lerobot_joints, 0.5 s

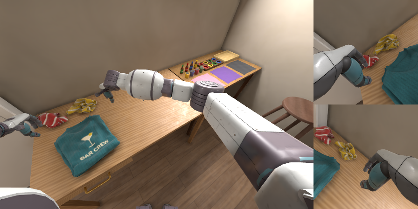R joints 75 4 -86 82 41 -57 43, 660 324 981, 6 5 -100, 73 68 8, 36, tips 21 30 154, 30 86 155, 6 86 154. L joints -34 53 39 116 41 -57 33, 424 674 969, 10 4 -99, -89 -44 -11, 40, tips 21 -28 154, 30 -88 155, 6 -88 155. Torso joints 569. Base. Head 0 49. Camera 104 0 1547, 66 0 -75, 0 -100 0
{"right_j1.pos": 75.1, "right_j2.pos": 3.6, "right_j3.pos": -85.7, "right_j4.pos": 82.3, "right_j5.pos": 41.0, "right_j6.pos": -57.0, "right_j7.pos": 43.4, "right_grip.pos": 30, "right_thumb_x.pos": 21.4, "right_thumb_y.pos": 30.2, "right_thumb_z.pos": 153.6, "right_index_x.pos": 29.8, "right_index_y.pos": 86.3, "right_index_z.pos": 154.8, "right_middle_x.pos": 6.0, "right_middle_y.pos": 86.3, "right_middle_z.pos": 154.5, "left_j1.pos": -34.3, "left_j2.pos": 53.1, "left_j3.pos": 38.8, "left_j4.pos": 116.0, "left_j5.pos": 40.9, "left_j6.pos": -56.7, "left_j7.pos": 32.5, "left_grip.pos": 33, "left_thumb_x.pos": 21.4, "left_thumb_y.pos": -27.7, "left_thumb_z.pos": 153.7, "left_index_x.pos": 29.5, "left_index_y.pos": -88.3, "left_index_z.pos": 155.0, "left_middle_x.pos": 5.7, "left_middle_y.pos": -87.5, "left_middle_z.pos": 154.8, "t1.pos": 569.4, "forward.pos": 0.0, "left.pos": 0.0, "turn_left.pos": 0.0, "pan.pos": 0.1, "tilt.pos": 48.6}

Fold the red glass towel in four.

{"right_j1.pos": 74.9, "right_j2.pos": 3.6, "right_j3.pos": -85.8, "right_j4.pos": 82.1, "right_j5.pos": 41.1, "right_j6.pos": -56.9, "right_j7.pos": 43.3, "right_grip.pos": 30, "right_thumb_x.pos": 21.5, "right_thumb_y.pos": 29.9, "right_thumb_z.pos": 153.6, "right_index_x.pos": 29.8, "right_index_y.pos": 85.7, "right_index_z.pos": 155.0, "right_middle_x.pos": 6.0, "right_middle_y.pos": 86.3, "right_middle_z.pos": 154.5, "left_j1.pos": -28.3, "left_j2.pos": 55.2, "left_j3.pos": 30.9, "left_j4.pos": 106.7, "left_j5.pos": 40.2, "left_j6.pos": -45.3, "left_j7.pos": 28.4, "left_grip.pos": 34, "left_thumb_x.pos": 21.8, "left_thumb_y.pos": -27.3, "left_thumb_z.pos": 153.9, "left_index_x.pos": 29.5, "left_index_y.pos": -88.4, "left_index_z.pos": 155.1, "left_middle_x.pos": 5.7, "left_middle_y.pos": -87.9, "left_middle_z.pos": 154.8, "t1.pos": 570.0, "forward.pos": 0.1, "left.pos": 0.1, "turn_left.pos": 0.0, "pan.pos": 0.1, "tilt.pos": 48.6}
